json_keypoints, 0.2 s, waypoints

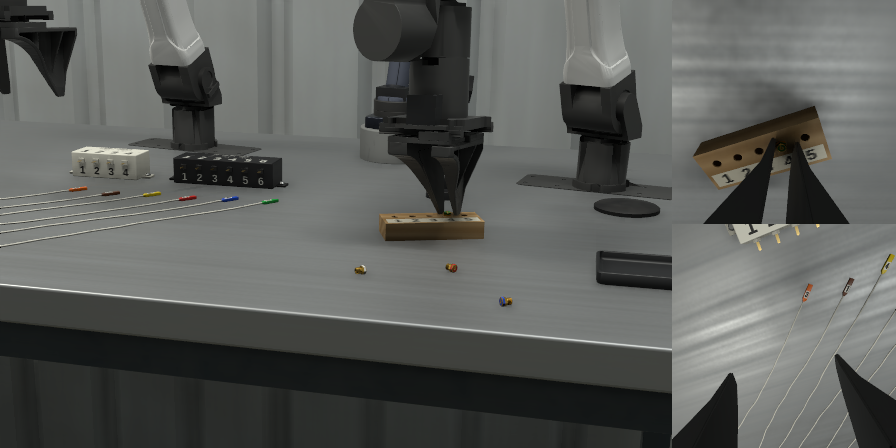R 398 -297 127, 3 2 -100, -5 100 2, 75. L 352 199 31, 8 3 -100, 0 100 3, 14. Camera 1265 497 261, -88 -41 -26, -42 91 1
{"right": {"points": [394.2, -299.6, 247.1, 400.0, -344.6, 126.3, 395.6, -249.7, 128.1]}, "left": {"points": [342.1, 195.2, 150.5, 351.7, 216.0, 31.5, 351.7, 181.6, 30.4]}}

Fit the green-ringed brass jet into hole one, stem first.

{"left": {"points": [342.5, 194.9, 151.1, 352.2, 213.2, 32.0, 352.2, 183.9, 31.1]}}
